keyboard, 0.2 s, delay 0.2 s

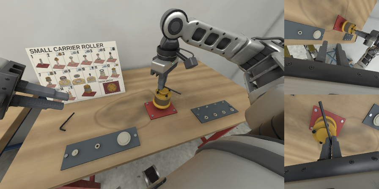R 80 250 307, 0 100 0, -63 0 -78, 4. L -211 182 162, 63 71 33, 63 -71 32, 23. Base. Camera 422, 0 70 71, 100 0 0

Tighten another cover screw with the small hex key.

R> a1 f3 e3 x4
